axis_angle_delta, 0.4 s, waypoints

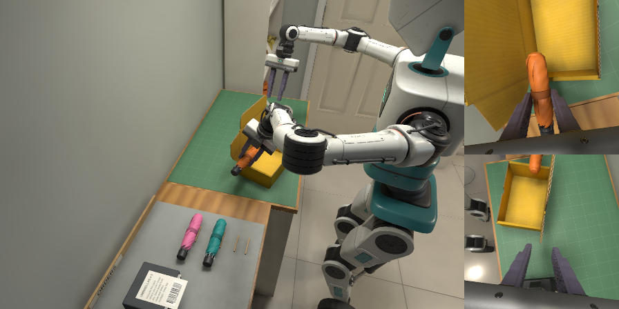R 548 -142 227, 2 30 -95, 99 -11 -2, 40. L 526 180 127, 39 -4 -92, -92 9 -39, 37. Base. Camera 215 923 851, 34 -67 -66, -89 -46 1

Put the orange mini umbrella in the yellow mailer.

right position: 0.0 0.0 0.1; rotation: 0.99 -0.04 0.10 0.1
left position: -1.1 -13.5 -0.8; rotation: -0.26 -0.76 -0.60 1.1; gripper: 3.1
base: 0.0 0.0 0.0
